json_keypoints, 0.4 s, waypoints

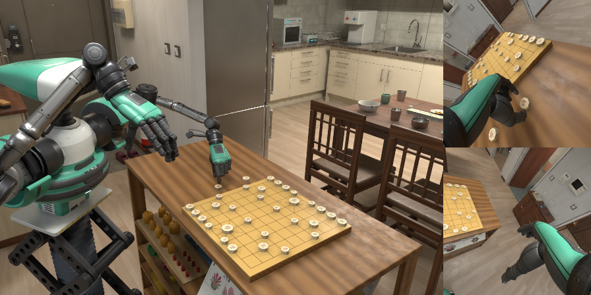R 467 -171 428, 0 0 -100, 100 0 0, 96, tips 15 -12 123, 21 106 124, 4 106 125, -13 107 122, -28 104 102. L 381 404 50, 1 -1 -100, -63 78 -1, 26, tips 15 -18 124, 15 -75 125, 7 -44 74, -10 -40 66, -22 -39 60. Base. Camera 892 -798 751, -35 85 -40, 93 37 -2
{"right": {"points": [467.0, -170.9, 547.9, 408.8, -171.1, 428.0, 524.8, -171.1, 427.9], "thumb": [14.9, -12.0, 123.1], "index": [21.1, 105.6, 124.2], "middle": [3.9, 106.3, 125.3], "ring": [-12.6, 106.7, 121.6], "little": [-28.2, 104.4, 102.2]}, "left": {"points": [380.7, 405.0, 169.5, 366.9, 422.1, 49.3, 396.0, 386.1, 49.7], "thumb": [14.6, -18.1, 124.0], "index": [15.4, -75.2, 125.1], "middle": [6.6, -43.6, 73.6], "ring": [-9.8, -40.2, 65.9], "little": [-21.7, -38.9, 59.6]}, "base": [0.0, 0.0, 0.000]}

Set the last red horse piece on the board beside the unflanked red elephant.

{"right": {"points": [466.4, -171.0, 547.7, 408.3, -171.3, 427.8, 524.3, -171.2, 427.7]}, "left": {"points": [383.0, 403.8, 135.9, 369.3, 421.3, 15.7, 398.5, 385.3, 16.1], "thumb": [14.7, -18.0, 124.0], "middle": [6.6, -43.6, 73.7], "ring": [-9.8, -39.4, 65.9], "little": [-21.5, -38.9, 59.6]}, "base": [0.1, 0.0, 0.000]}
